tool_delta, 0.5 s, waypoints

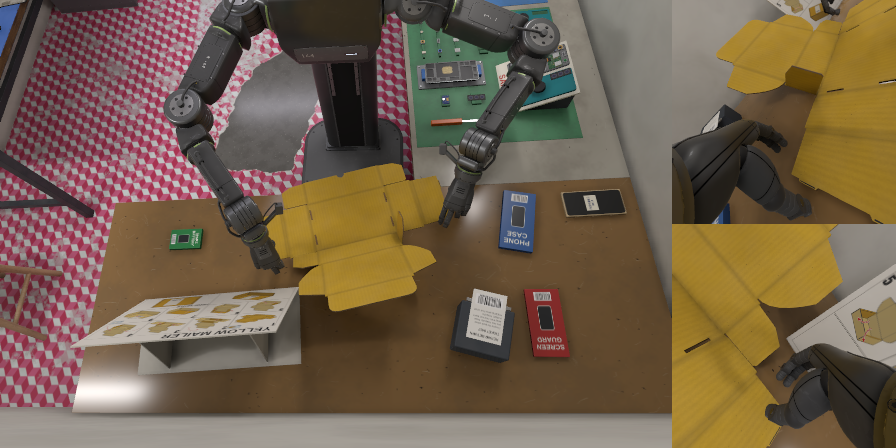R -273 1050 345, -11 96 27, 34 29 -89, 30, tips 13 18 105, 20 61 105, 5 61 105, -8 34 56, -18 33 51. L 188 1059 458, -1 100 -2, 41 2 91, 67, tips 12 1 104, 20 -79 105, 6 -79 105, -8 -34 56, -18 -33 50. Base. Camera 1089, -10 92 38, 99 11 0

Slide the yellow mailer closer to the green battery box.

R498503521500500500499t500500500i500500500m500499500r500500500l500500500 L502496521500500500499t500500500i500500500m500500499r500500498l500500500 B500500500
